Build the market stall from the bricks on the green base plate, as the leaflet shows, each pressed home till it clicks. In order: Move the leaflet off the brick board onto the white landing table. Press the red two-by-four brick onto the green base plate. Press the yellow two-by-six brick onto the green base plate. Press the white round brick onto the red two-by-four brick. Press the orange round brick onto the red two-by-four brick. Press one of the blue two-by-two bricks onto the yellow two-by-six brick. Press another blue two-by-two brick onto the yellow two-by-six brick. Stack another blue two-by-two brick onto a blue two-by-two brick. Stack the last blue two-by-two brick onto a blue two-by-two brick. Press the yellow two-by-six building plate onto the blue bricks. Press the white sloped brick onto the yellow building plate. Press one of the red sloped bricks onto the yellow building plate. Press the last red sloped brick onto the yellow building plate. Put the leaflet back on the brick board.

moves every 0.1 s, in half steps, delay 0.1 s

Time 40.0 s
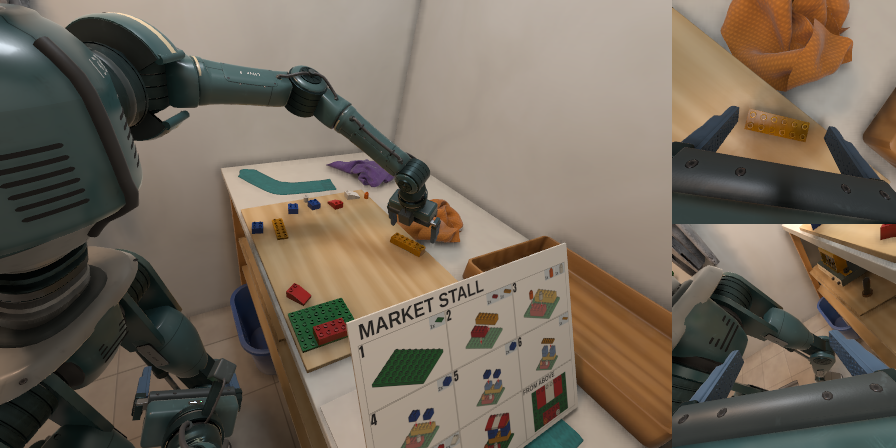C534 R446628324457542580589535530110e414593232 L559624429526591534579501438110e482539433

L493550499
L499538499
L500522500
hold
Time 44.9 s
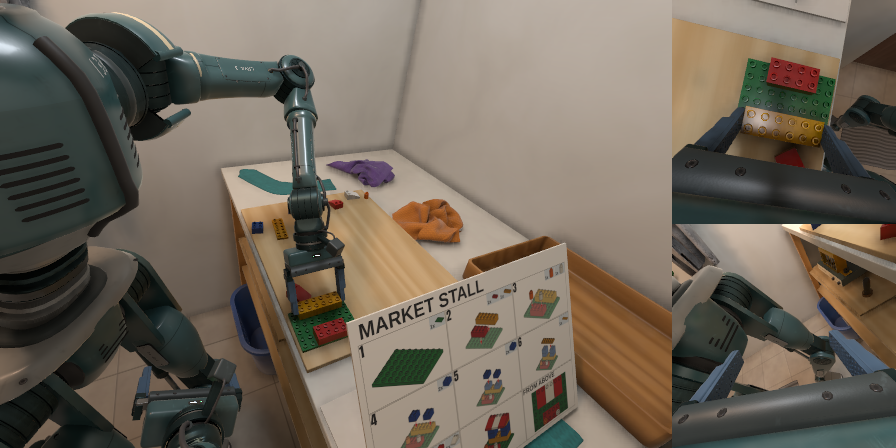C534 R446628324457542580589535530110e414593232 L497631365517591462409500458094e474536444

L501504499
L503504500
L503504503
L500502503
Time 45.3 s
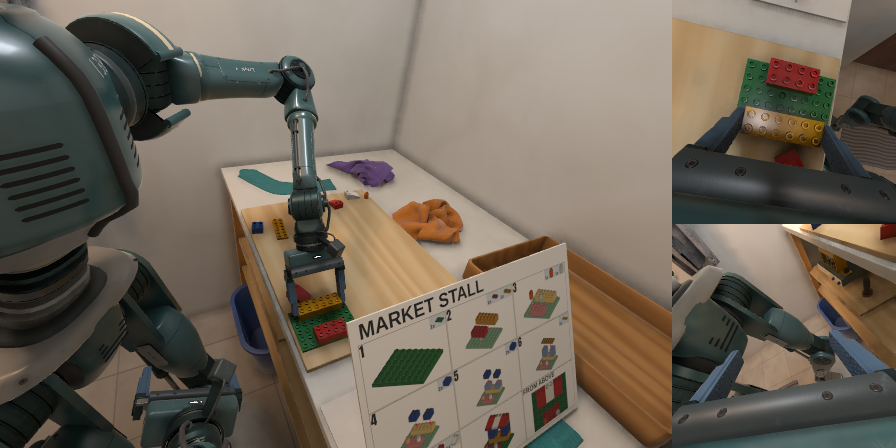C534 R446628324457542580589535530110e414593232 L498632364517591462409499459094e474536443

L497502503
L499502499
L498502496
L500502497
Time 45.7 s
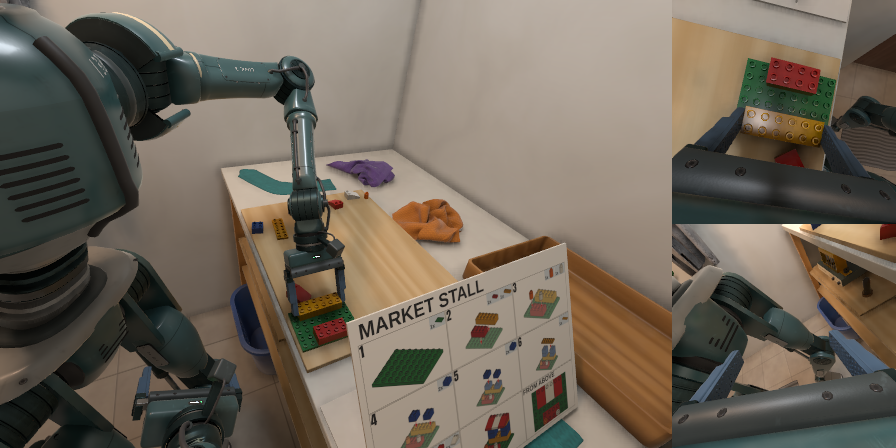C534 R446628324457542580589535530110e414593232 L498632364517591462409500458094e474536444

L500502500
L500506500
L500512500
L500520500500500503500
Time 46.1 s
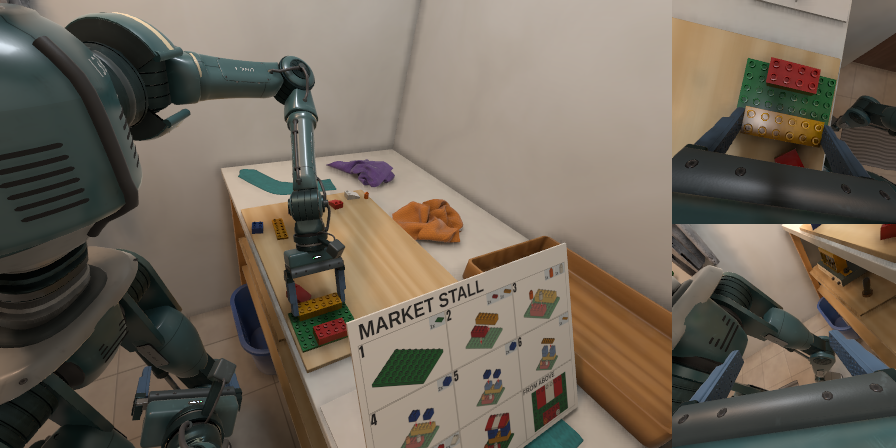C534 R446628324457542580589535530110e414593232 L497632364517591462409499458094e474536444

L500526500499500504500
L500530500
L500532500
L500532500504500501500
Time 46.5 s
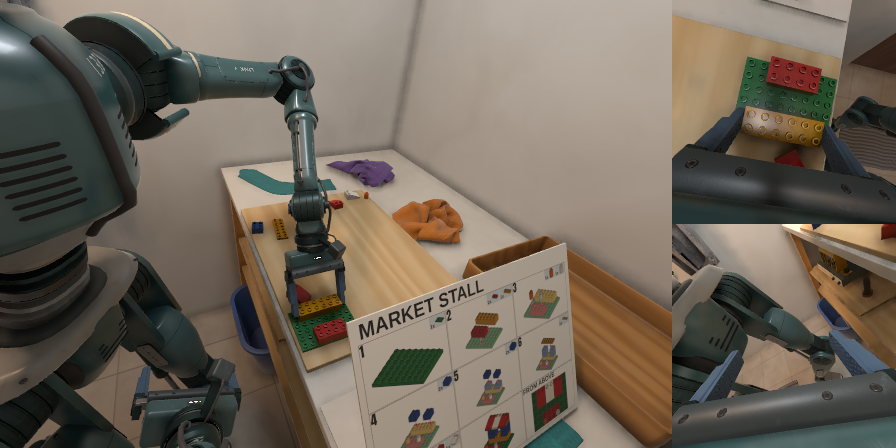C534 R446628324457542580589535530110e414593232 L498633364516590460409498458094e475536443

L500532500506500500500
L500530500506500497500
L500530500503500494500
L500528500500500497500
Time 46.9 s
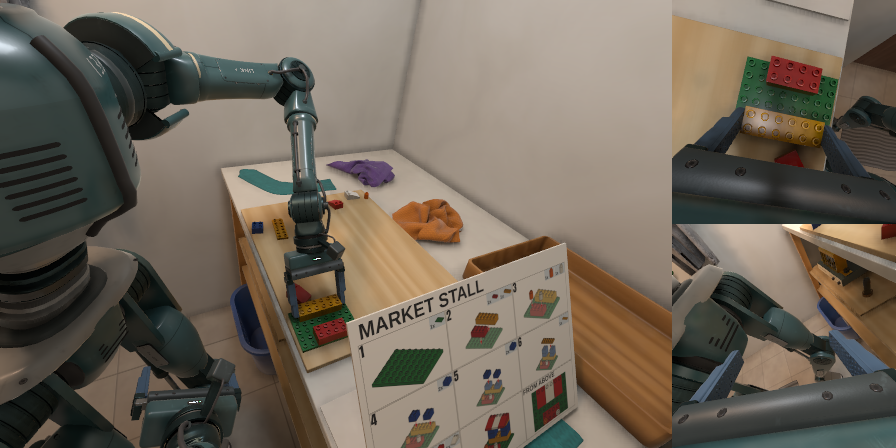C534 R446628324457542580589535530110e414593232 L498633364517591462409499458094e475537443

L500528500500500500500
hold
L500526500501500501500
L500516500
L500506500
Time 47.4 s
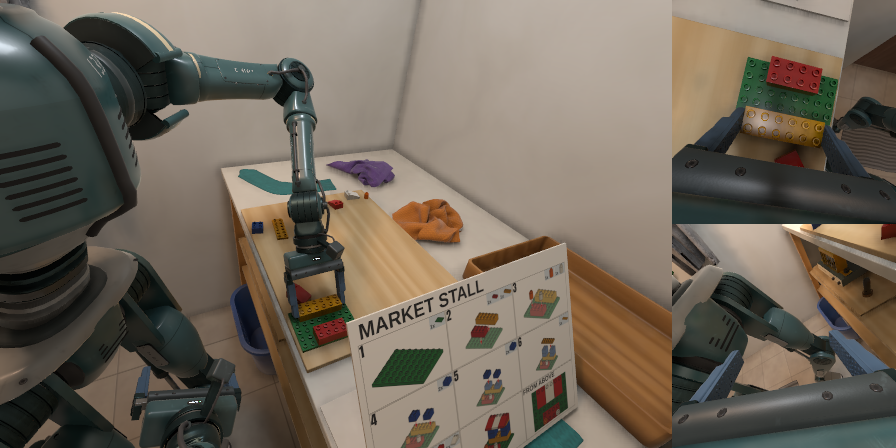C534 R446628324457542580589535530110e414593232 L498633364518590461409500458094e474537443

L500502500
hold
hold
hold
L500502500501500501513
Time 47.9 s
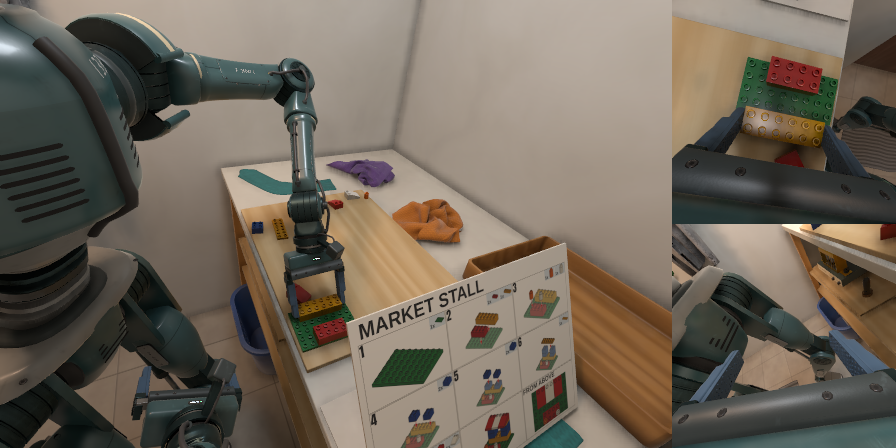C534 R446628324457542580589535530110e414593232 L498633364518590461409500458094e474537444

hold
hold
L500502500
hold
hold
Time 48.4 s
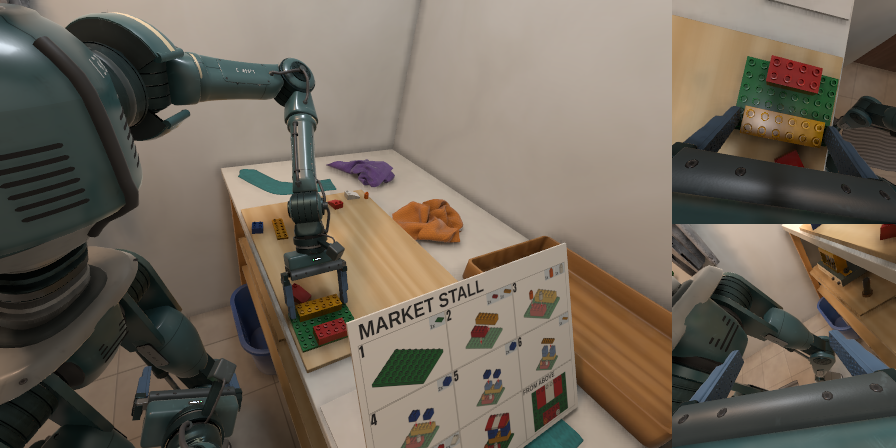C534 R446628324457542580589535530110e414593232 L498633364517591462409500458107e474537443

L499496501
L500474506500496503500
L498454517502488507500
L493464553504460517500
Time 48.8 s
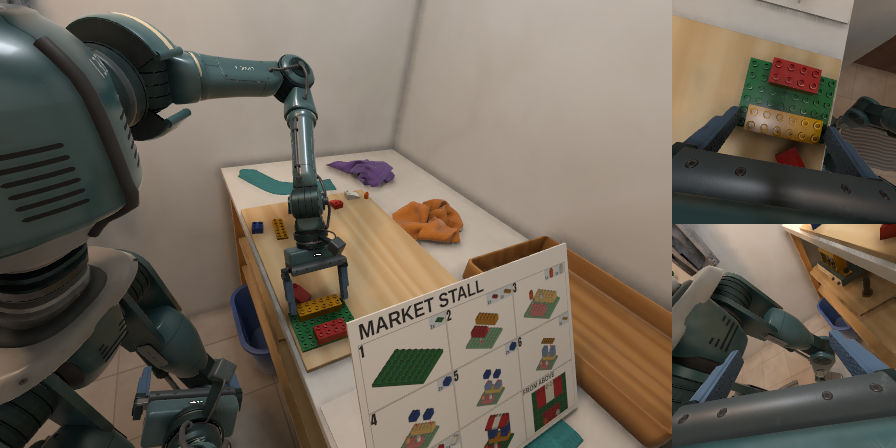C534 R446628324457542580589535530110e414593232 L498629365517591463410499456107e474535444

L487484591507434528500e437498554
L485496608507422534500e426506557
L484500610509420532500e425510550
L485500611510418528500e426508543
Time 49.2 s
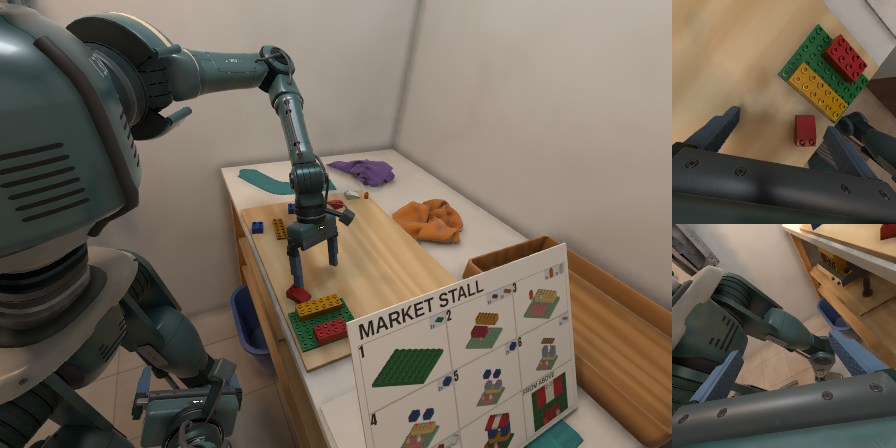C534 R446628324457542580589535530110e414593232 L495626385513596475444486418107e462533455

L484500613513416525500e435502533
L484500610514418523500e443494527
L485498611515416519500
L484500613516416515500
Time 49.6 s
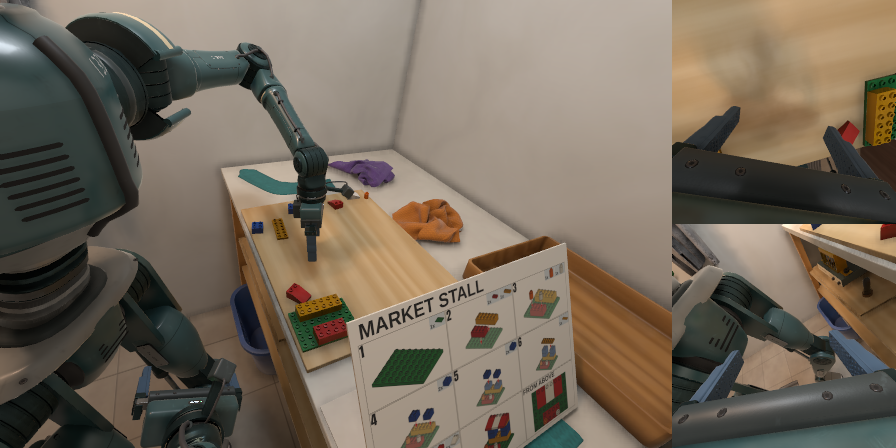C534 R446628324457542580589535530110e414593232 L491625409505599491506491401107e447533463

L483500611519416512500
L483498611522414509500
L484498610522414506500
L484498610523416502500
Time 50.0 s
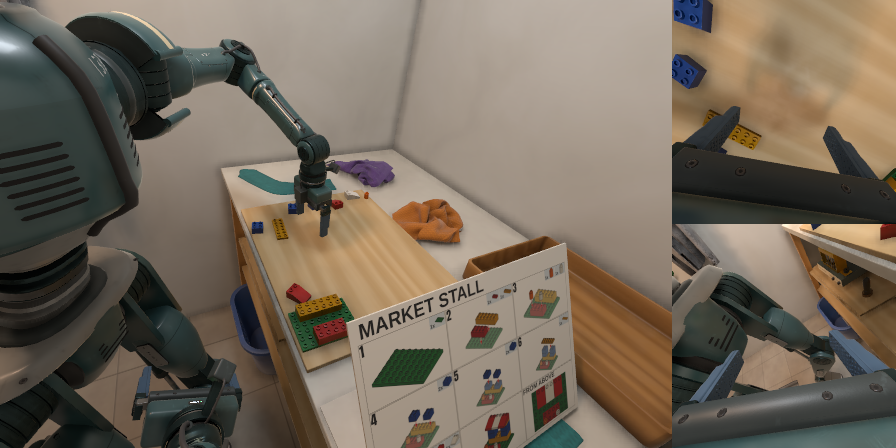C534 R446628324457542580589535530110e414593232 L487625434498600508566507425107e436533466

L484496613524416497500
L484496613527418494500
L485496608528420490500
L485496605529420489500
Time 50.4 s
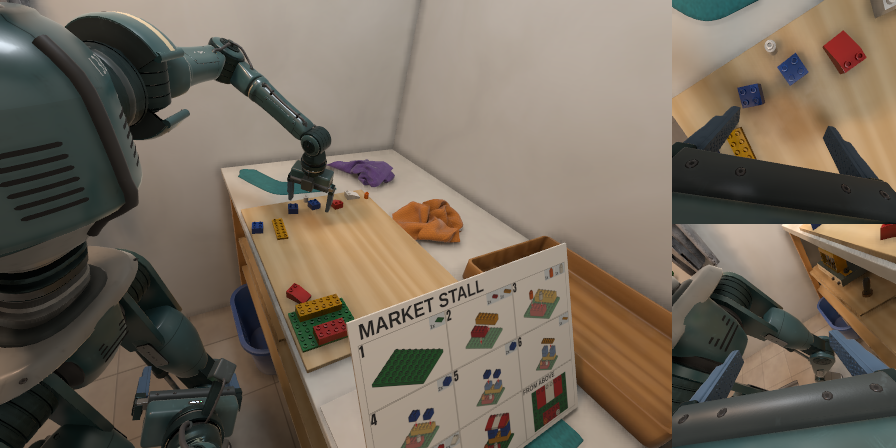C534 R446628324457542580589535530110e414593232 L484624458491597523597514481107e429532468

L484496601528424487500
L486496587525436487500
L489496568519450491500
L495498538513472495500
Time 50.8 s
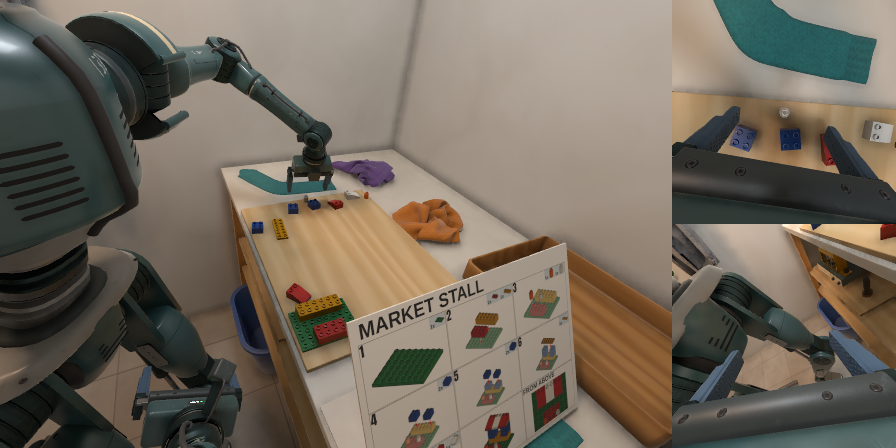C534 R446628324457542580589535530110e414593232 L481623479483592536593503535107e427532468

hold
hold
hold
L498526493499500499460
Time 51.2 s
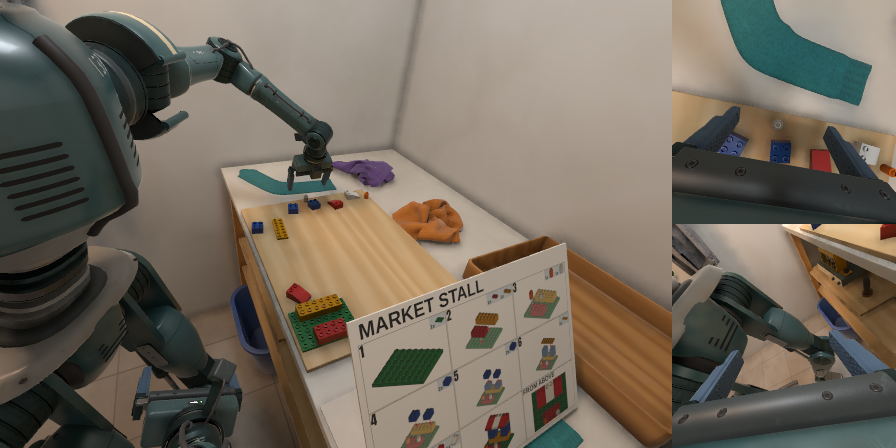C534 R446628324457542580589535530110e414593232 L480623482482591538590500543107e427532468

L497550489499500499460
L497552494500500500460
L500538497500500500460
L499520499499500499460
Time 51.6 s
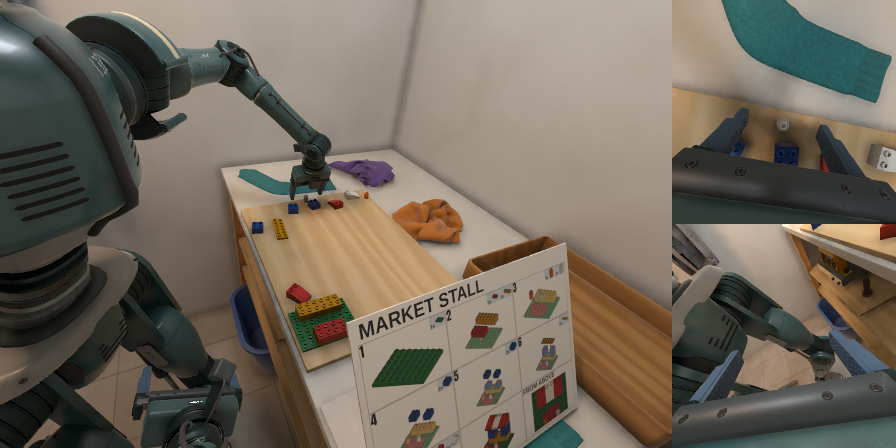C534 R446628324457542580589535530110e414593232 L480632481482591538590500543082e431534467

L500506500499502499460
L499500501500500500467
L500500500
hold
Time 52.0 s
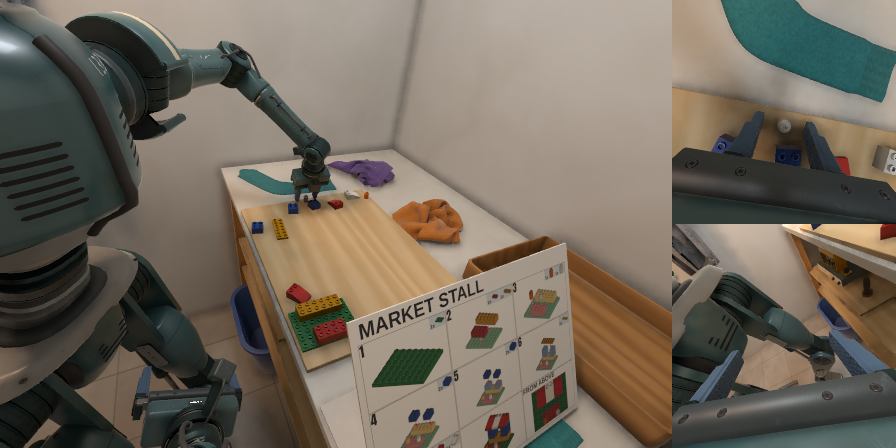C534 R446628324457542580589535530110e414593232 L479634481482591537590500543046e433534467

hold
L500500500500500500464
hold
hold
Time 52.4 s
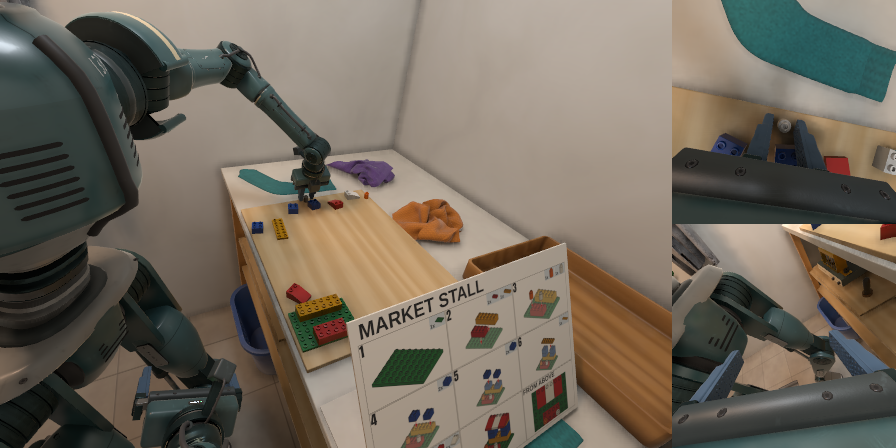C534 R446628324457542580589535530110e414593232 L480634481482591537590500543022e433534467

hold
hold
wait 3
L500472500
L501444496500504500500
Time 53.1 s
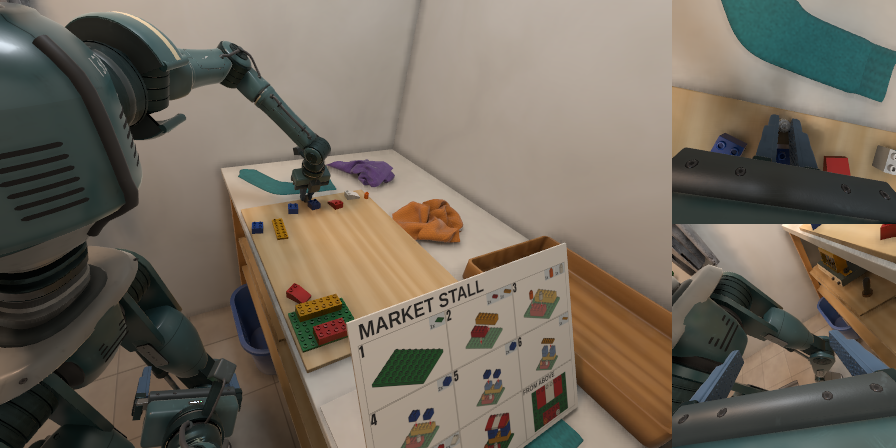C534 R446628324457542580589535530110e414593232 L480634481482591537590500543014e433534467

L507440469500514500500
L514452437501526501500
L523472415501534501500
L525492404500538500500
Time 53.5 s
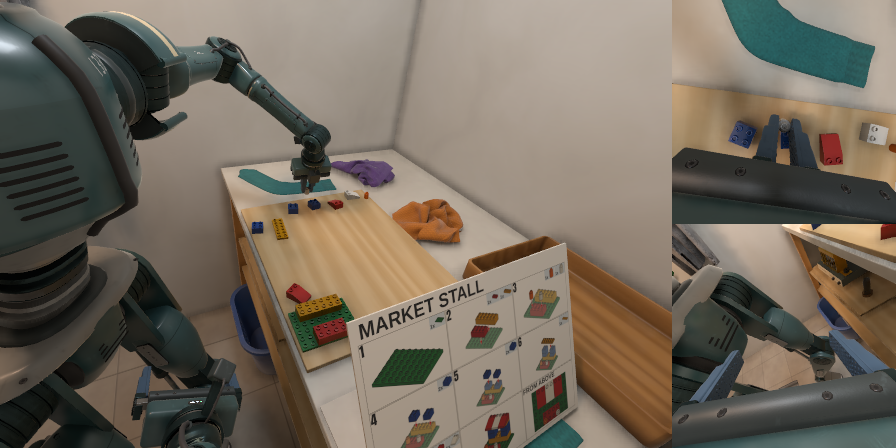C534 R446628324457542580589535530110e414593232 L481622474487591539595500533014e427532468

L526500400500540500500
L525500398500542500500
L526500397499542501500
L525500398499540501500e560506484
